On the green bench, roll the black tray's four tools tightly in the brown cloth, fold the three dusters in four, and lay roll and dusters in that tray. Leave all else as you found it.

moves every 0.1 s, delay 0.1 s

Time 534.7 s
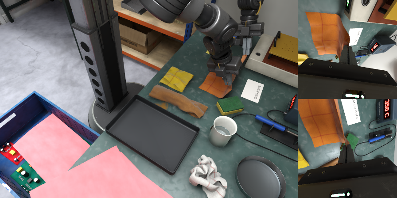C552 R578652393543590494575461447002e508549368 L607650434511588453575462447002e593550516

R489513507500500499500e496508501 L489513510
R489513508e495509502 L489514511500500499500
R487513508499500499500e495510502 L489514511
R486514508499500499500e495510502 L488514511500500499500
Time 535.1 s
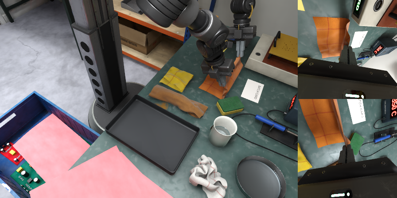C552 R574657396544590494575460447002e506553370 L603655438513587452575460447002e591554519

R486514509e494510502 L487514512
R486513509499500499500e494510503 L486514512500500498500
R486512509e494510503 L488513511
R487512507e494509503 L489513510500500499500
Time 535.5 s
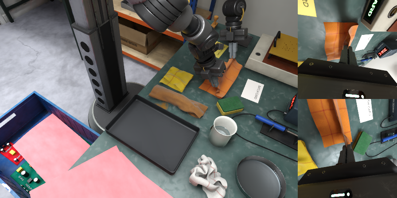C552 R569663401545589494575459448002e505557371 L598661443514587452575459447002e589558522

R489512506500500499500e495509503 L490512509
R491511505 L491512508
R491510505 L493511507500500499500
R491510504 L493511507
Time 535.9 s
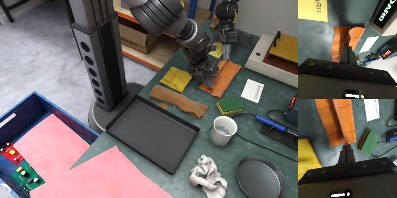C552 R565667404546589493574458448002e503561373 L593667446514586451574459448002e586561524

R492510504 L493510507
R493509503 L495509506
R494509503e491511502 L496509504e498503497
R495508501e490511501 L496509503
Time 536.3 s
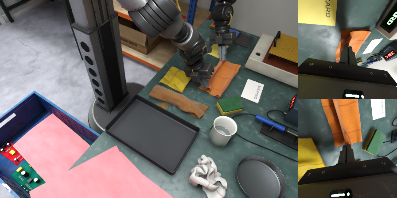C552 R562672407546589493575458448002e500565375 L590671449514586451574458448002e584564525

R496505499
hold
R499501499
hold
